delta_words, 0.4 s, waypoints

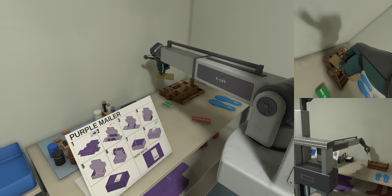R 95 467 1265, 6 100 3, 37 -5 93, 0, tips 17 44 118, 22 59 122, 4 58 121, -9 31 79, -18 32 71. Base. Camera 675, -1 46 89, 100 2 0

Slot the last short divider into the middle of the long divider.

R left 4 near 2 tipaway 0t502514493i499491498m500494497r500499499l500500500 B498400498
